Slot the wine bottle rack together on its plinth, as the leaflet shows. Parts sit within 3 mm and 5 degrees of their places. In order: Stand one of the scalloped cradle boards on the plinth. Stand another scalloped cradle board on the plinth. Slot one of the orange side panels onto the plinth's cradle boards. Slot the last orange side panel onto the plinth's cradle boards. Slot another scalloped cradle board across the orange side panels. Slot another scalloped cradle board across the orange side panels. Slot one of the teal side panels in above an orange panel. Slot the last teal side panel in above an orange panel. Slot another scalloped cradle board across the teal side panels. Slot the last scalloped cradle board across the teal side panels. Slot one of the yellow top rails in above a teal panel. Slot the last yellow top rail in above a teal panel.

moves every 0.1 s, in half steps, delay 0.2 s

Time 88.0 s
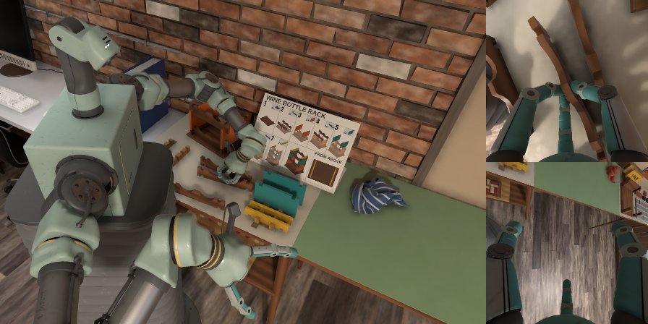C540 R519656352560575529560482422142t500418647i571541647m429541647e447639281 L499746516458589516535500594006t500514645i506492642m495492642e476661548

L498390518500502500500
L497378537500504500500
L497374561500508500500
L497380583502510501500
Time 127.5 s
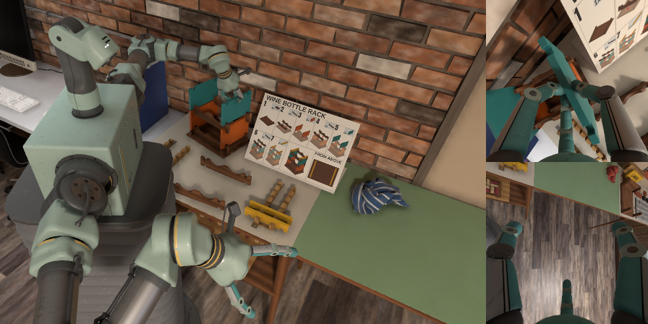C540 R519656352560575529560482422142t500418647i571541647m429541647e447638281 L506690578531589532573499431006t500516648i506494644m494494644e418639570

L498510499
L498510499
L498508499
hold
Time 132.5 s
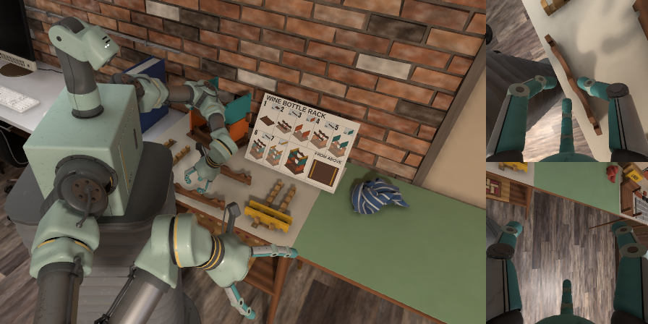C540 R519656351560575529560482422142t500418647i571541647m429541647e447639281 L473733491459589519542500591039t500528647i524486646m477486646e474670545

hold
hold
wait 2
L498500503
hold
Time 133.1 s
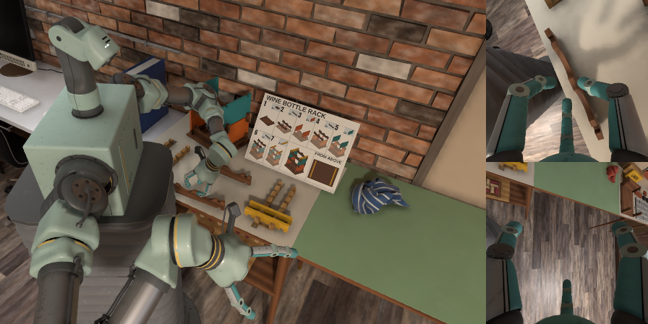C540 R519656352560575529560482422142t500418647i571541647m429541647e447639281 L473735490458589518540500592039t500528647i524486646m477486646e473671545

L498500503
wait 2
L495514504
L494528505
L494544505
L495550504
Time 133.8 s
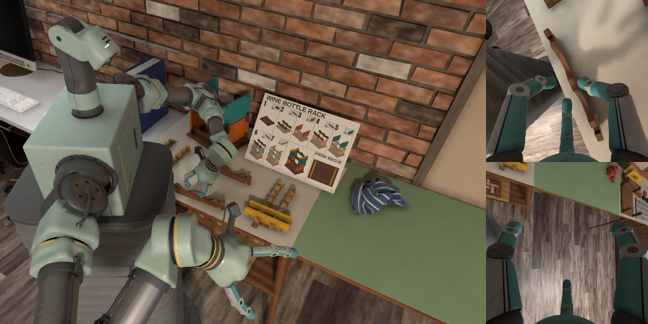C540 R519656351560575529560482422142t500418647i571541647m429541647e447639281 L473736491458589518540500591039t500528647i524486646m477486646e473672545

L497548501
L497540501
hold
L499512502
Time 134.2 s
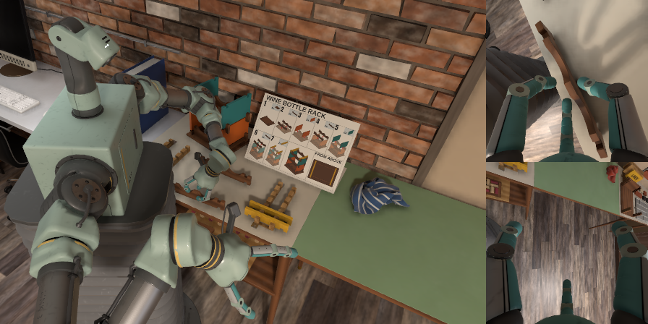C540 R519656352560575529560482422142t500418647i571541647m429541647e447639281 L472743491458589518540500592039t500528647i524486646m477486646e471675544

hold
hold
hold
Lt500492500i493504500m506504500
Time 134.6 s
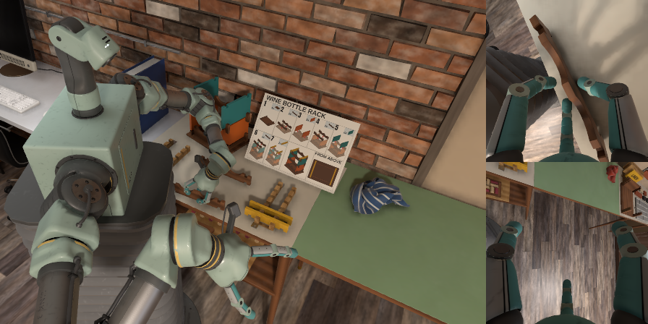C540 R519656352560575529560482422142t500418647i571541647m429541647e447639281 L472746491458589518540500591039t500528647i524486646m477486646e471677544

Lt500488500i490506500m509506500
Lt500488500i490506500m510506500
Lt500489500i490506500m510506500
Lt500497498i496503498m504502498
Lt500488492i485509490m514509490
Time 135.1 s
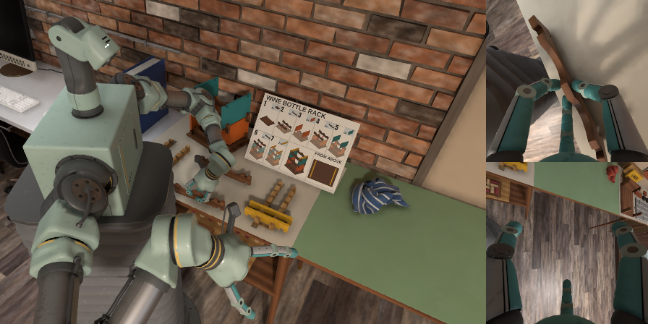C540 R519656352560575529560482422142t500418647i571541647m429541647e447639281 L472746491458589518540500591019t500517647i515491647m485491647e471677544

Lt500478486i476516480m524516480
Lt500474484i474517478m525517479
Lt500473484i482517484m519517484
Lt500475485i479516482m521516482
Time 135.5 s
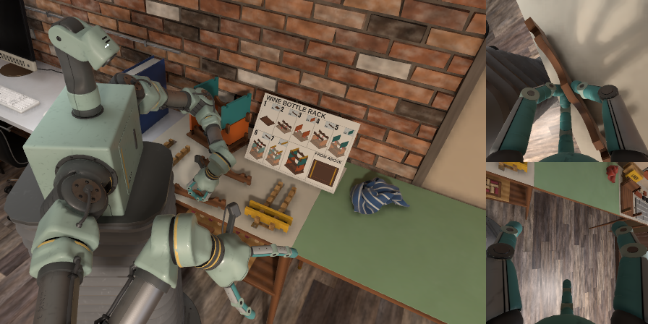C540 R519656352560575529560482422142t500418647i571541647m429541647e447639281 L472746491458589518540500591007t500515645i505493642m494493642e471677544

hold
hold
L497476501
L497452501
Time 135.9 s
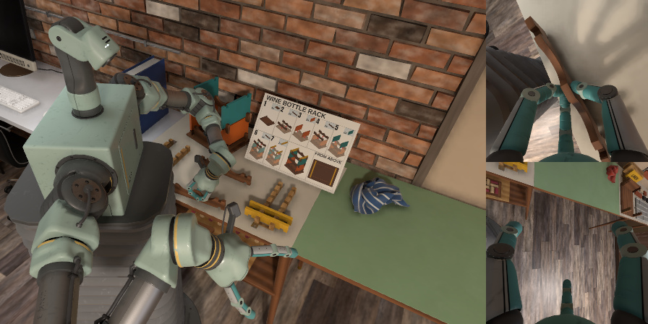C540 R519656352560575529560482422142t500418647i571541647m429541647e447639281 L472746491458589518540500591006t500515645i505492642m494493642e471677544

L499414502
L501388506502502501500
L502368518
L507362536502504501500
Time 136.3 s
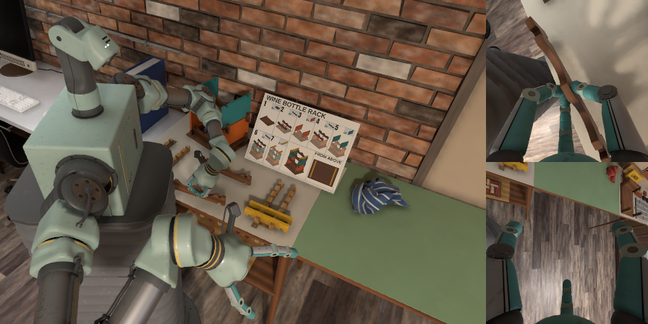C540 R519656352560575529560482422142t500418647i571541647m429541647e447639281 L472738491459589518540500591006t500515645i505492642m494493642e471674545

L509364557500504500500
L515372578500506500500
L518384594501508498500
L520392606503510499500
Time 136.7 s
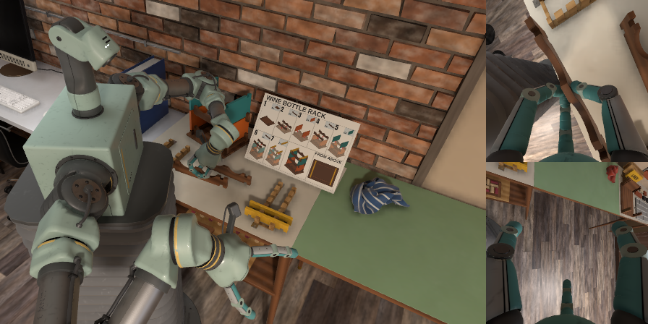C540 R519656351560575529560482422142t500418647i571541647m429541647e447639281 L474718497459589519542500591006t500515645i505492642m494493642e473661550

L522398609503510499500
L523400612502510501500
L524404613500510500500
L523406615500510500500e431410530
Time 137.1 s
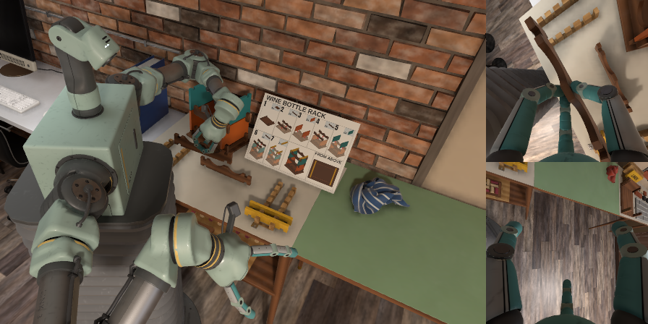C540 R519656352560575529560482422142t500418647i571541647m429541647e447639281 L477701513461589522547499588006t500515645i505492642m494493642e465645559

L524412618501510498500e433408524
L525416623503512499500e436414519
L525422626503512499500e443426512
L528428630503512499500
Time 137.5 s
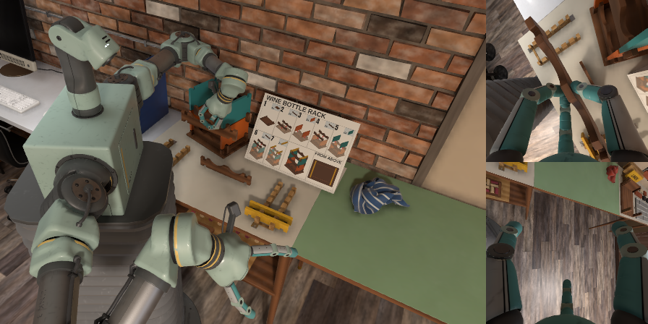C540 R519656352560575529560482422142t500418647i571541647m429541647e447639281 L482686533462589524552499586006t500515645i505492642m494493642e451628565

L529436636501512498500
L531446640501512498500
L530458644504514498500
L531468647504514498500
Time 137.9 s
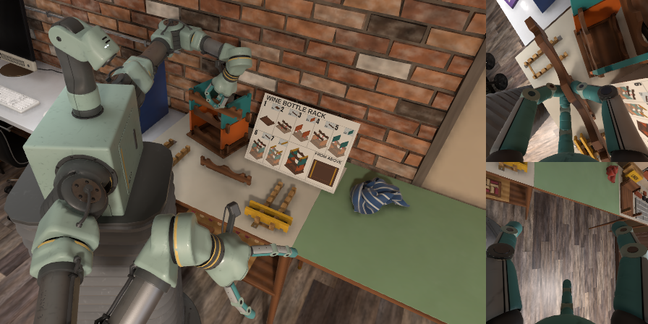C540 R519656352560575529560482422142t500418647i571541647m429541647e447639281 L486677551464589526556499583006t500515645i505492642m494493642e445622566

L531480647504514498500
L532488648504514498500
L532496648504514498500
L532500648504514498500
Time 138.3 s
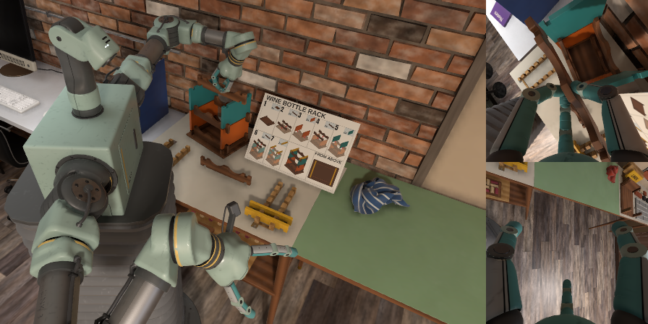C540 R519656352560575529560482422142t500418647i571541647m429541647e447639281 L491673573466590529561498579006t500515645i505492642m494493642e441619567

L530512641504514498500
L529522628504514498500
L520534596
L514538561
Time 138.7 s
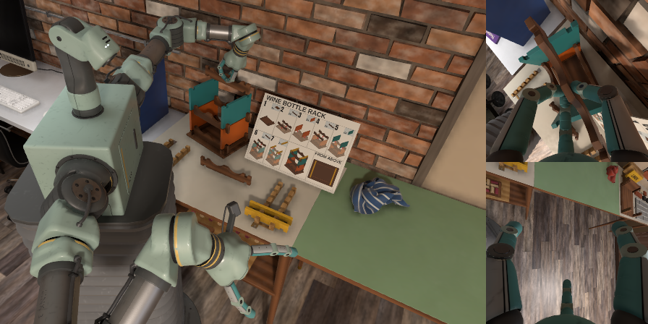C540 R519656352560575529560482422142t500418647i571541647m429541647e447639281 L496674595469590531566497575006t500515645i505492642m494493642e444619566

L507530529504504498500
hold
hold
hold
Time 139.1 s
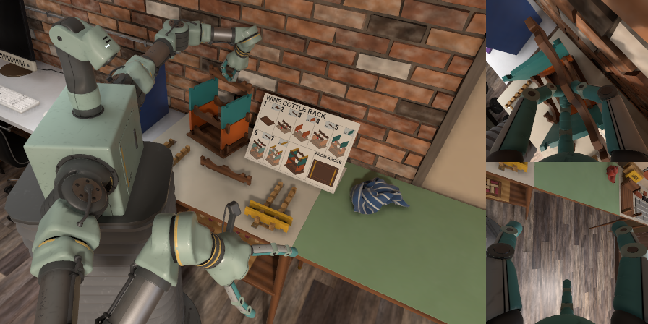C540 R519656352560575529560482422142t500418647i571541647m429541647e447639281 L498680606470590533569496572006t500515645i505492642m494493642e448622566

hold
hold
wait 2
L498496496
L499496494
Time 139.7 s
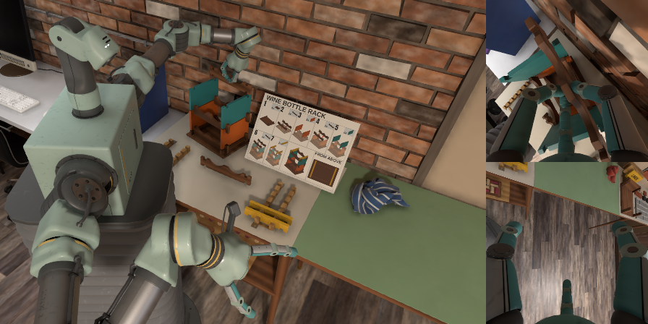C540 R519656352560575529560482422142t500418647i571541647m429541647e447639281 L498681606471590534569495572006t500515645i505492642m494493642e448622566

hold
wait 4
L497496498
hold
hold
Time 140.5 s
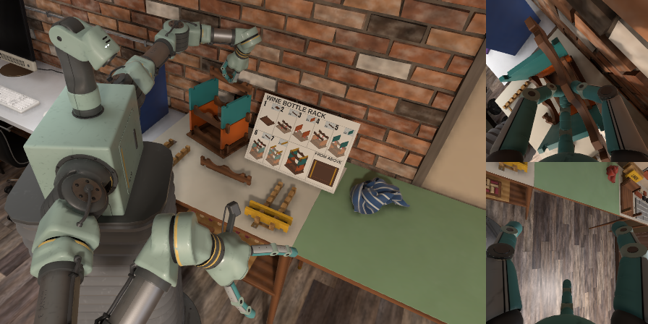C540 R519656352560575529560482422142t500418647i571541647m429541647e447639281 L499681605471589534569495572006t500515645i505492642m494493642e448622566

hold
L497498498499500502500
L501502496498500503500
L501506496
L501508496498500503500
L499508497
L498510499
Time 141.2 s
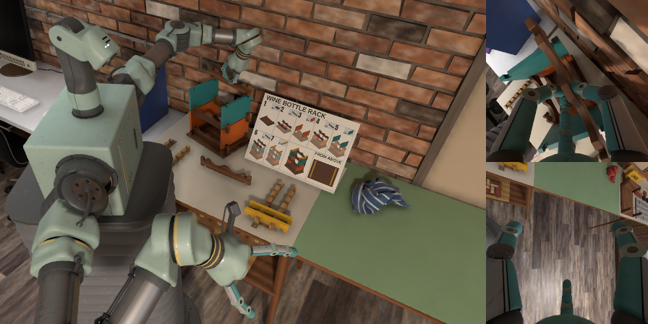C540 R519656352560575529560482422142t500418647i571541647m429541647e447639281 L499681605470589533569497572006t500515645i505492642m494493642e449622565

L497510498
L497510498
L497510498
L497510498
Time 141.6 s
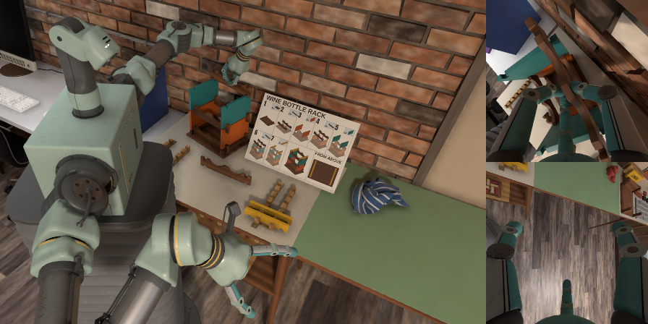C540 R519656352560575529560482422142t500418647i571541647m429541647e447639281 L499683605469589532569498572006t500515645i505492642m494493642e450623565

L497512498
L497510498
L497512498
L494510498
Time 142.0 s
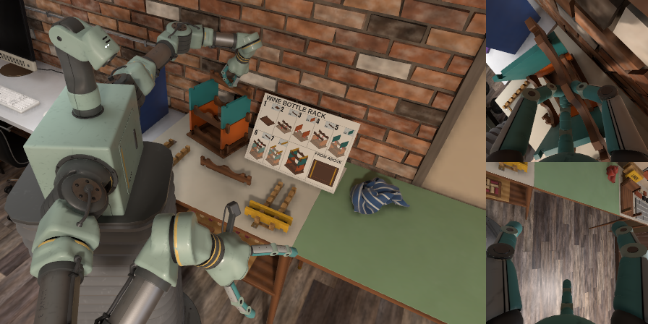C540 R519656352560575529560482422142t500418647i571541647m429541647e447639281 L499686605469589532569498572006t500515645i505492642m494493642e450624565

L494510498i480517481
hold
hold
L497500498
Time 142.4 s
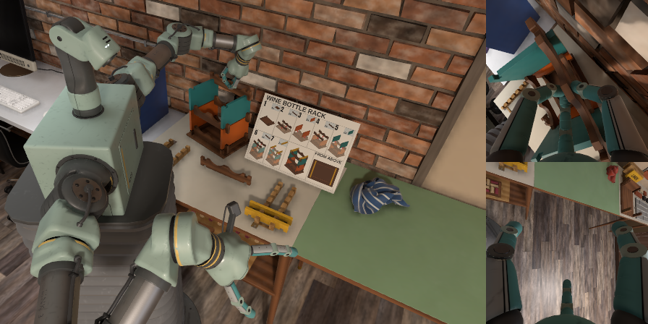C540 R519656352560575529560482422142t500418647i571541647m429541647e447639281 L499688605469589533569498572006t500515645i505493642m494493642e450625565

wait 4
L498496499
hold
hold
hold
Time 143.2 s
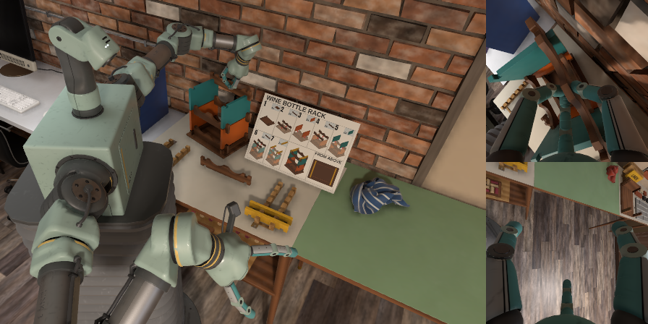C540 R519656352560575529560482422142t500418647i571541647m429541647e447639281 L499688605469589533569498572006t500515645i505493642m494493642e450625565

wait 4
Lt500481489i485513487m515513487
Lt500493497i496505496m504505496
Lt500501500i503500500m497500500
Lt500502500i505499500m495499500
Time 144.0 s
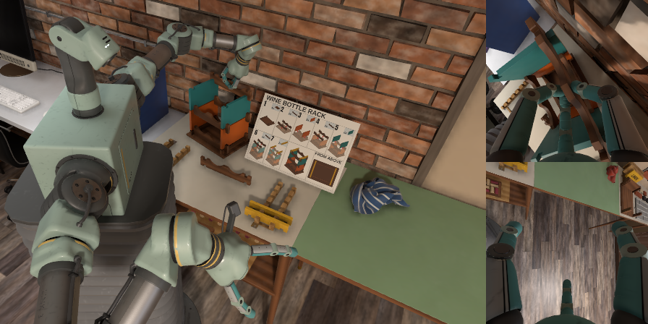C540 R519656352560575529560482422142t500418647i571541647m429541647e447639281 L499688605469589532569498572006t500515645i505493642m494493642e450625565

Lt500503499i505498500m495499500
Lt500503499i505498500m495498500
Lt500510500i514495503m487495503
Lt500509501i513496504m487495504
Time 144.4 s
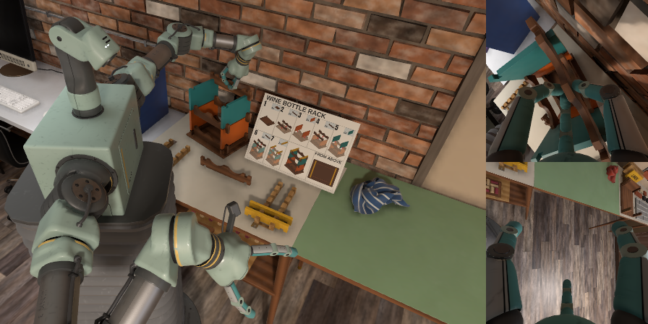C540 R519656352560575529560482422142t500418647i571541647m429541647e447639281 L499688605469589532569498572014t500518645i509491642m490491642e450625565

Li512497503
Li506498502m494498502
L497494498i503499501
L497478498
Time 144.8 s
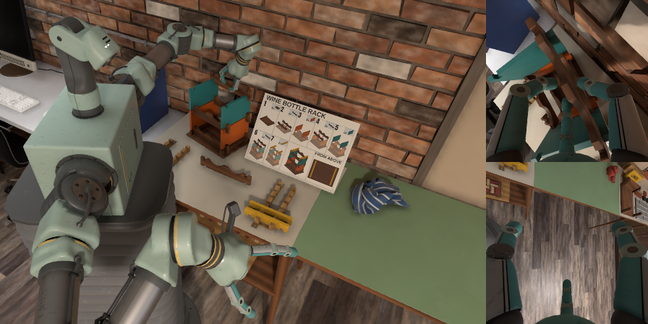C540 R519656352560575529560482422142t500418647i571541647m429541647e447639281 L499688605469589532569498572037t500527646i522487646m477487646e450625565

L494454498
L495418497
L496392492
L496390466496498495500
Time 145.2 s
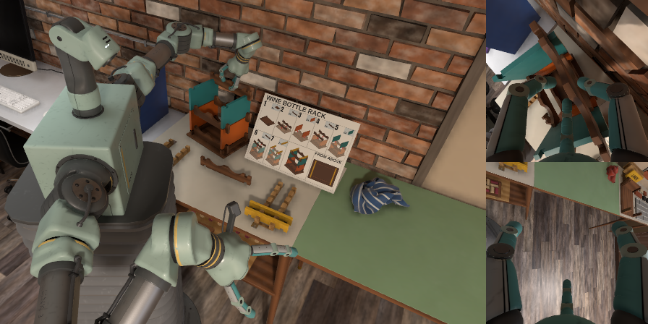C540 R519656352560575529560482422142t500418647i571541647m429541647e447639281 L499684605469589532569498572040t500528646i524486646m476486646e450624565

L496406435493494493500
L494442399487490487500
L493476375484488484500
L492506362482486483500
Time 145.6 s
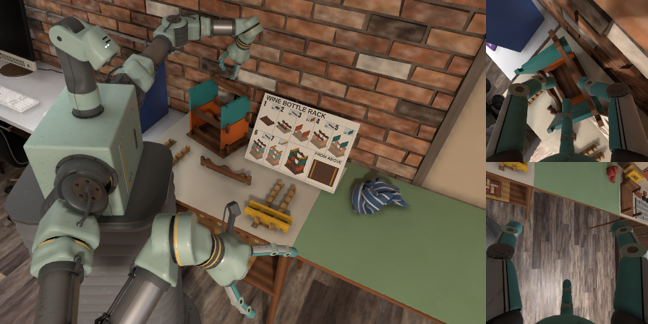C540 R519656352560575529560482422142t500418647i571541647m429541647e447639281 L499669600471591530568497573040t500528646i524486646m476486646e447618565

L491526356482486483500
L491542356484484482500
L492554359484486482500
L491564363484486482500
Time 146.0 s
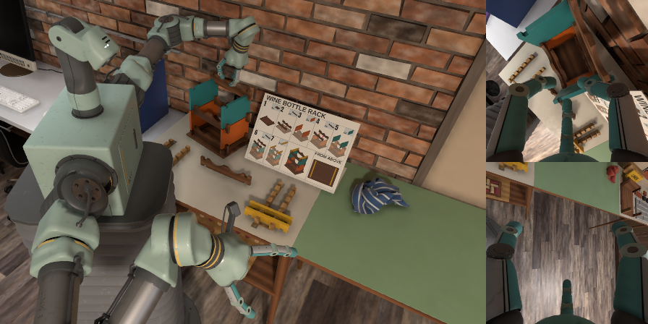C540 R519656352560575529560482422142t500418647i571541647m429541647e447639281 L499670579478595521563498578040t500528646i524486646m476486646e442619567

L492572369484486482500
L493580372484486482500
L492588376484486482500
L493594379484488482500
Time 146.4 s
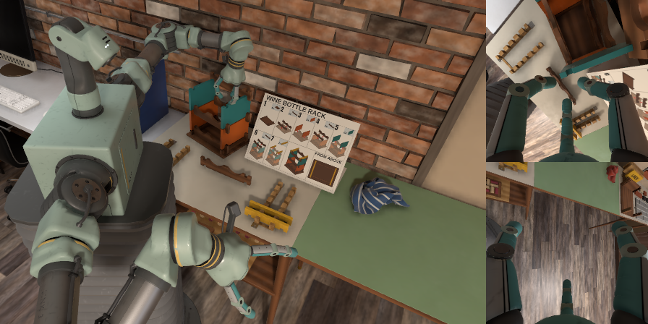C540 R519656352560575529560482422142t500418647i571541647m429541647e447639281 L498680558486598513557498582040t500528646i524486646m476486646e438626568

L493600386485488483500
L494612399486490485500
L495622415487492487500e524520492
L495634436490494490500
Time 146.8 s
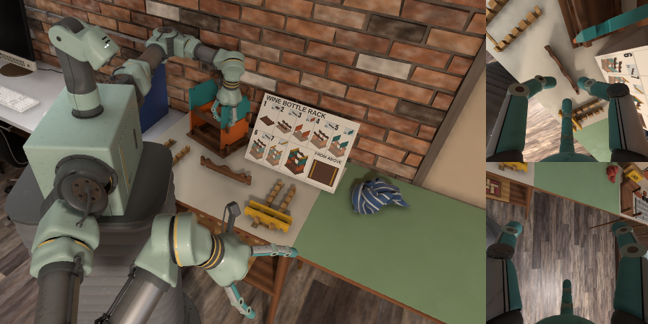C540 R519656352560575529560482422142t500418647i571541647m429541647e447639281 L498694540495600505552498586040t500528646i524486646m476486646e438630569

L495640458
L494642477
L496634488
L496612495
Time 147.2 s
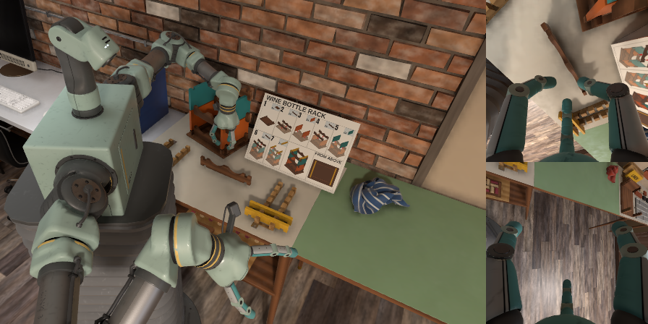C540 R519656352560575529560482422142t500418647i571541647m429541647e447639281 L498715530499600501549500587040t500528646i524486646m476486646e442634568

L497584498
L496552499
hold
hold
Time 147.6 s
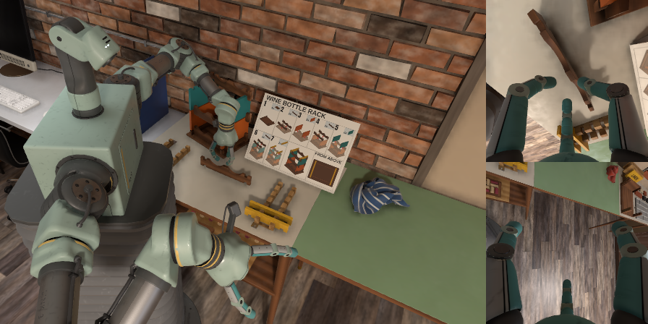C540 R519656352560575529560482422142t500418647i571541647m429541647e447639281 L498732529499600500549500587040t500528646i524486646m476486646e448639566

hold
hold
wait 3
L499498502
hold
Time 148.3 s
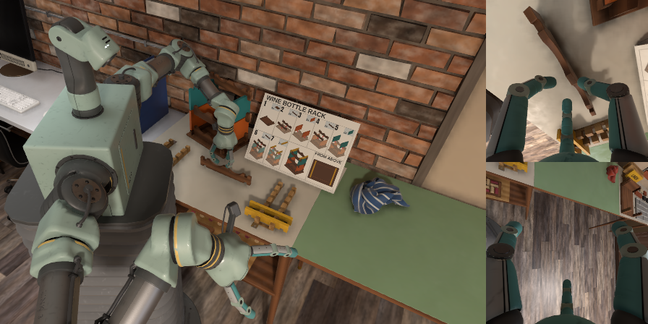C540 R519656352560575529560482422142t500418647i571541647m429541647e447639281 L498735529500600500549500587040t500528646i524486646m476486646e449640566

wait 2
L500512500501498498500
L503526499
L503540499
L500546500e527516489
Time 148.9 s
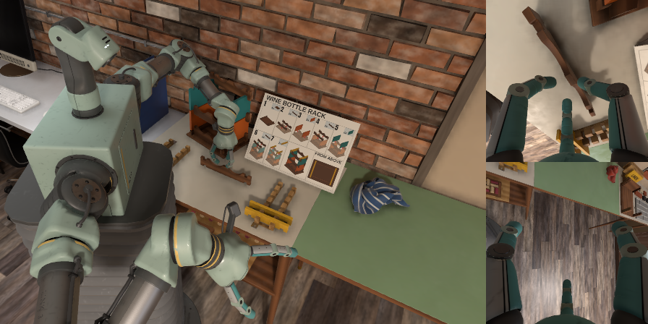C540 R519656352560575529560482422142t500418647i571541647m429541647e447639281 L498736530500600500548500588040t500528646i524486646m476486646e449641566

L500542500e524516490
L497536501e520510492
L498522499
hold
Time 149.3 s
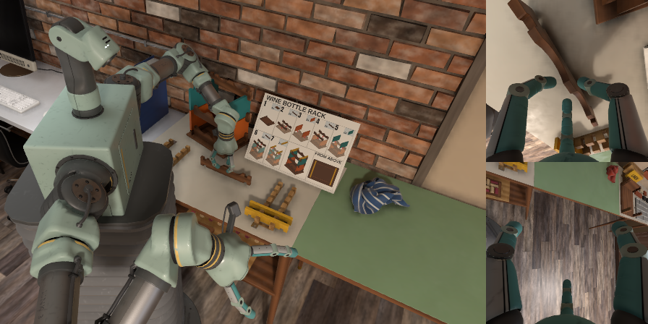C540 R519656352560575529560482422142t500418647i571541647m429541647e447639281 L498743529500600500548500588040t500528646i524486646m476486646e452643565

hold
hold
hold
Lt500493500i493504500m507504500
Lt500489500i490506500m510505500
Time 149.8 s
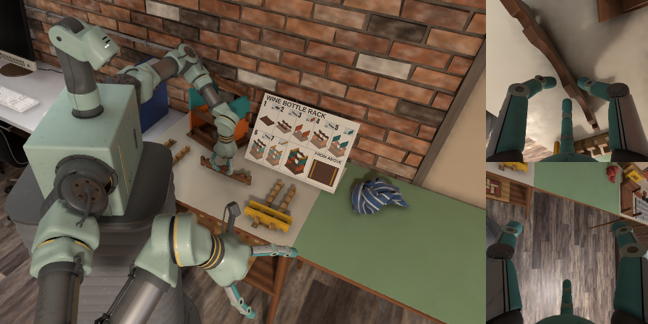C540 R519656352560575529560482422142t500418647i571541647m429541647e447639281 L498745529500600500548500588040t500528646i524486646m476486646e454644564

Lt500489500i490506500m510506500
Lt500489500i489506500m510506500
Lt500497499i496503498m504502498
Lt500488494i485509491m515509491
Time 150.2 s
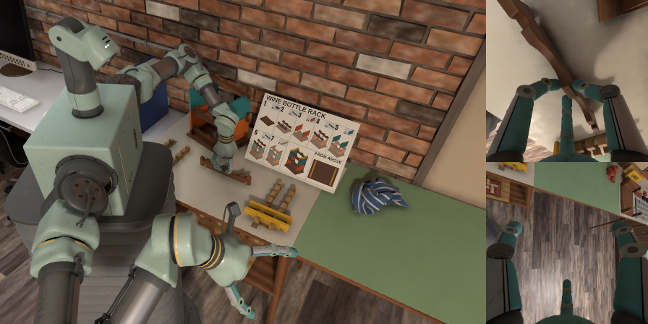C540 R519656352560575529560482422142t500418647i571541647m429541647e447639281 L498745529500600500548500588020t500518646i515491647m484491647e454644564

Lt500479486i476516480m524515480
Lt500474483i474517477m526517478
Li481517483m518516484
Lt500475484i477517480m522517481
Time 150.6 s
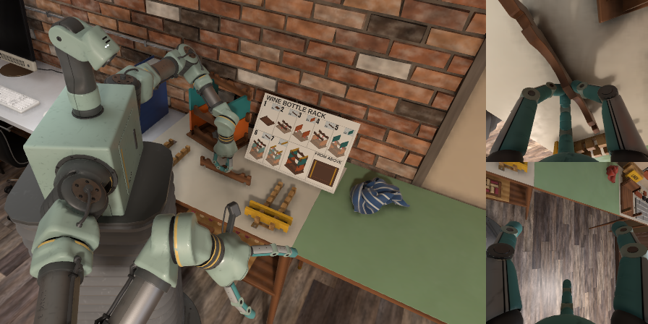C540 R519656352560575529560482422142t500418647i571541647m429541647e447639281 L498745529500600500548500588006t500515645i506493642m495493642e454644564

Lt500475485
hold
hold
L497476501
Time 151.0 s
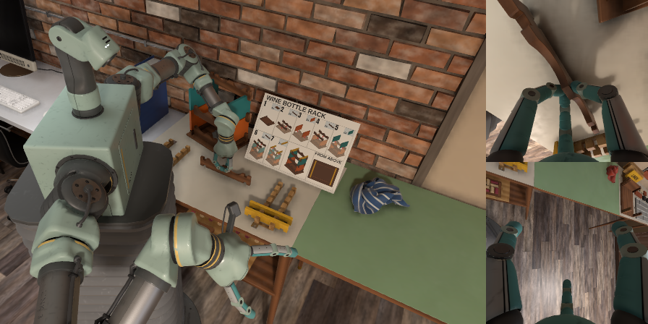C540 R519656352560575529560482422142t500418647i571541647m429541647e447639281 L498745529500600500548500588006t500515645i505493643m495493642e454644564

L497450501
L497414501
L498384499
L498364499
L498352499
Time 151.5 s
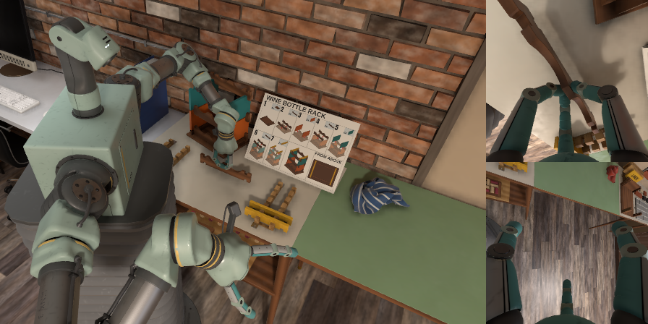C540 R519656352560575529560482422142t500418647i571541647m429541647e447639281 L498739530500600500548499588006t500515645i505493643m495493642e451642565

L496348502
L493346507
L486350520500502500500
L481354535500504500500
